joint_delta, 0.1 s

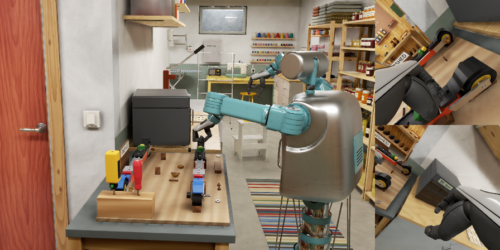R joints 121 76 -77 119 89 -78 31, 459 -308 1218, 17 5 -98, 95 26 18, 21, tips 15 22 125, 15 72 126, 6 44 74. L joints 107 14 -105 91 64 -89 110, 561 73 992, 0 -1 -100, -85 -52 0, 0, tips 21 -44 81, 17 -48 124, 7 -44 74. Torso joints 303. Base. Camera -410 1676 1495, 54 -82 -21, -84 -55 1

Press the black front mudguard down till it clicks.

R499499499498499501499501t500500500i500500500m500500500 L487496495495489506505500t500500500i500500500m500500500 B500500500
